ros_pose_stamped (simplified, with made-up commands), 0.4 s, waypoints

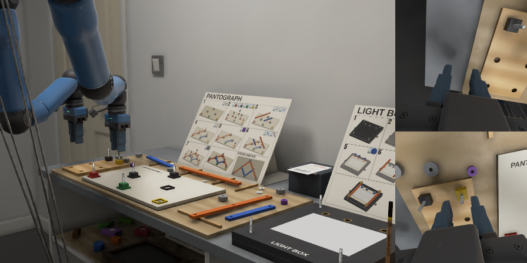R 464 223 914, 0 0 -100, -1 -100 0, 32. L 380 377 934, 2 2 -100, -1 -100 -2, 32. Base. Camera -429 -1256 1248, 64 75 -16, 76 -65 -1
right_pose: {position: {x: 0.4635, y: 0.2232, z: 0.9144}, orientation: {x: 1.000, y: -0.005, z: 0.000, w: 0.001}}
right_gripper: {position: 0.0324}
left_pose: {position: {x: 0.3802, y: 0.3770, z: 0.9341}, orientation: {x: -1.000, y: 0.004, z: -0.012, w: 0.008}}
left_gripper: {position: 0.0317}
base: {forward: 0.0000, left: 0.0000, turn_left: 0.000}

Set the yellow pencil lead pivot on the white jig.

right_pose: {position: {x: 0.4667, y: 0.2215, z: 0.8714}, orientation: {x: 1.000, y: -0.005, z: 0.001, w: 0.000}}
right_gripper: {position: 0.0328}
base: {forward: 0.0001, left: 0.0000, turn_left: 0.000}
